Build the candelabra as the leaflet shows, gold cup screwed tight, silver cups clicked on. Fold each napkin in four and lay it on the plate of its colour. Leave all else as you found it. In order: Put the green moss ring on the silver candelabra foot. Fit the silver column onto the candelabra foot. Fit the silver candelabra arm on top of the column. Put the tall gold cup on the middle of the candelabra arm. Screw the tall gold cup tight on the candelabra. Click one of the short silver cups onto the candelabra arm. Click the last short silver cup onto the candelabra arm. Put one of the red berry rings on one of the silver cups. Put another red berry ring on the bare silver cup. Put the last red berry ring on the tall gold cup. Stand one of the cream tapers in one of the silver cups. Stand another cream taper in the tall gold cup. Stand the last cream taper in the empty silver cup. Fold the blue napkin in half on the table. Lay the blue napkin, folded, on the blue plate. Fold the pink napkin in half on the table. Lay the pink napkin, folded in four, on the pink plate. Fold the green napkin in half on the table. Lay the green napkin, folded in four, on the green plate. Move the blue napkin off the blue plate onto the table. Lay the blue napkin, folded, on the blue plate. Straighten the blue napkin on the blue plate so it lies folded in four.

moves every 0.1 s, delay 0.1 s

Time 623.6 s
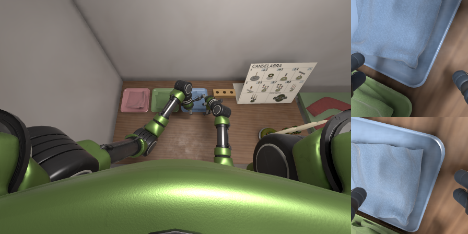C568 R549705355486595529529532410103t500440646i512559647m488559647e555652237 L521702353513594532529528408103t500560646i512441647m488441647e464647278 E500569

R497482482498495498500 L483491483495482499500
R497489484497491497500 L480494481495479498500
R497494484497487496500 L475496477494478498500
R496495482496486496500 L473496474494478498500
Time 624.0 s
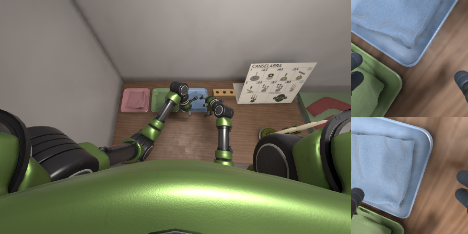C568 R548699350486596526535529411105t500438645i512561647m488561647e555652233 L516698347508595530547523415105t500561646i512439647m488439647e460650273 E500569

R495495477496485496500 L471496473494478499500
R495495474496485495500 L470495472494477499500
R495495471496485495500 L470495472494477498500
R495495471496486495500 L471495472494477498500
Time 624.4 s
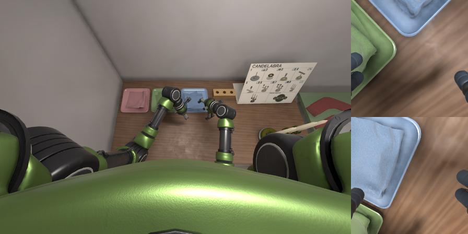C568 R547698342488597520551524417105t500438645i512561647m488561647e554651231 L507697339503597525568516428105t500562646i512439647m488439647e454652263 E500569

R494495471496486496500 L471496472495478498500
R494495471495486496500 L471496472495478499500
R494495471495485496500 L470496472494478499500
R494495471495485495500 L470496473494478499500
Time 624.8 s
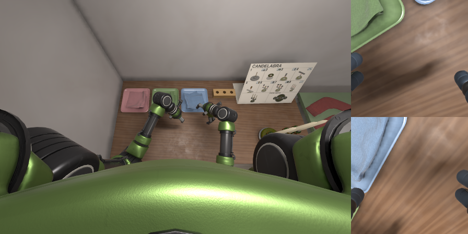C568 R546696333490599514564517425105t500438645i512561647m488561647e554650227 L497696329499598519584511447105t500562646i512439647m488439647e447654252 E500569

R494496471496485495500 L470496472494478498500
R495495471496485495500 L471495472494477498500
R495495471496486496500 L471495472494477499500
R495495470496486496500 L471495472495477499500
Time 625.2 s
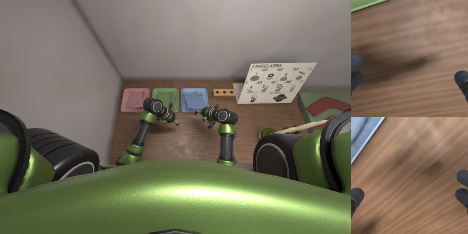C568 R544695324494599508577510437105t500438645i512561647m488561647e554649223 L488695320498599511595506470105t500562646i512439647m488439647e443653241 E500569

R494495471495486496500 L470496472495478499500
R494496471495485495500 L471496473495478499500
R495496473496486496500 L473496475495480499500
R496496476496488496500 L476496478495482499500
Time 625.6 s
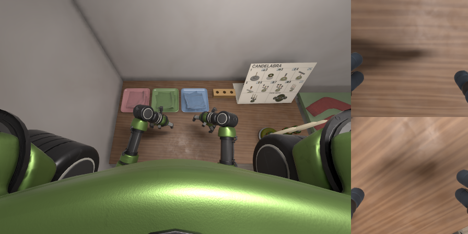C568 R543693314498600503587503450105t500438645i512561647m488561647e555647219 L478693311497600505600503494105t500562646i512439647m488439647e440651229 E500569

R496497482497491497500 L482497483496486499500
R497498488498494498500 L487498488497490500500
R499499493 L493499493
hold
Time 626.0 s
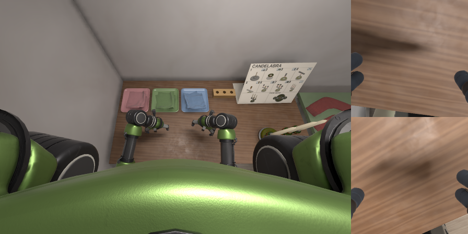C568 R542693309501600500591499459105t500438645i512561647m488561647e556646216 L472692306498600500600502510105t500562646i512439647m488439647e441649221 E500569

L499500499500499500500
hold
hold
R500500503500499500500t500505500i500496500m500497500 L500500499
R500500509t500512500i500488500m500489500
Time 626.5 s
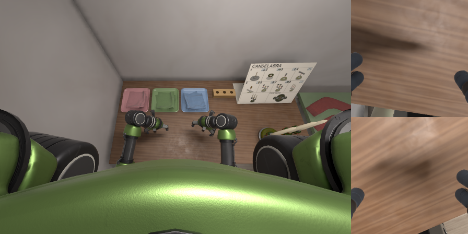C568 R542693308502600500591498460105t500438645i512560647m488561647e556646216 L472692306498600500599502511105t500562646i512439647m488439647e441648220 E500569

R501501518500498500500t500512500i500488500m500489500
R501502528501497500500t500512500i500488500m500489500
R502503537501496500500t500512500i500488500m500489500
R502503543501496500500t500512500i500488500m500489500
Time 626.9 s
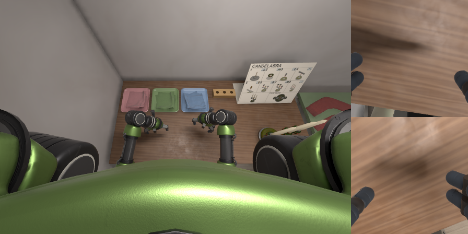C568 R542693313502600500592498461082t500450645i512549646m488550647e556648221 L472692305498600500599502511105t500562646i512439647m488439647e441648220 E500569

R502503546501496500500t500512500i500488500m500488500
R502503547501496500500t500512500i500488500m500488500
R502503548502495500500t500512500i500488500m500488500
R502503548502495500500t500511500i500489500m500488500
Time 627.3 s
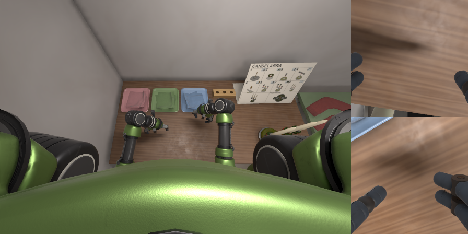C568 R542694329502600501594499466051t500466645i512533647m488535647e556652236 L472693305498600500599502511105t500562646i512439647m488439647e441648219 E500569

R503503548502495500500t500505500i500495500m500494500
R503503548501496500500t500504500i500495500m500494500
R503503547501496500500t500503499m500497499
R502503547502495500500t500510497i500493498m500492498
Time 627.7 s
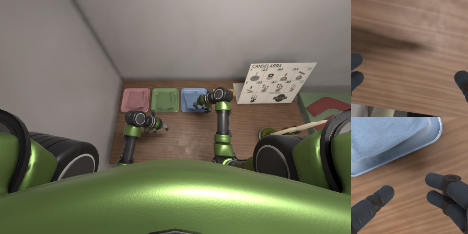C568 R543696345501600502596499471035t500474645i512525647m488526647e557654252 L472693305498600500599502511105t500562646i512439647m488439647e441648219 E500569

R502503547502494500500t500503499i500498499m500497499
R502504547502494499500t500498501i500501500m500500501
R502506547501494499500m500502501
R502508547501495499500i500502501
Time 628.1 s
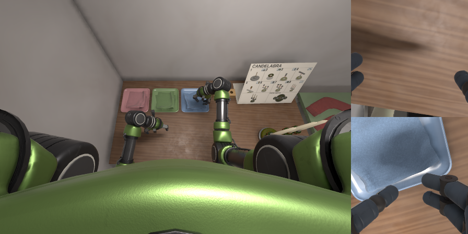C568 R543697361502600504597499478028t500477645i512523646m488523646e557652268 L472693305498600500599502511105t500562646i512439647m488439647e441648219 E500569

R502511546500496499500
R503513545499497499500
R503516544498497499500
R502518542498497499500
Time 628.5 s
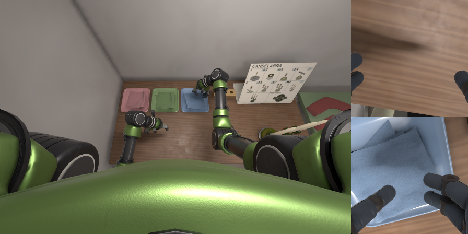C568 R544701374502600503598498482032t500475645i512524646m488524647e557648283 L472693305498600500599502511105t500562646i512439647m488439647e441648219 E500569

R502518539498497499500
R501517534498497499500
R501512526499498499500
R501508517
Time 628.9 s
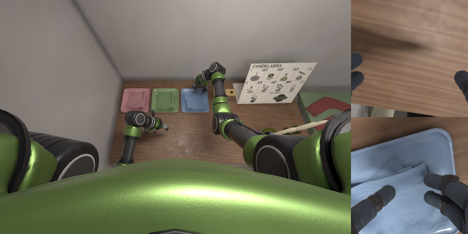C568 R544708389504600499599496486032t500475645i512524647m488524647e558641299 L472693305498600500599502511105t500562646i512439647m488439647e441648219 E500569

R501504509
hold
hold
hold
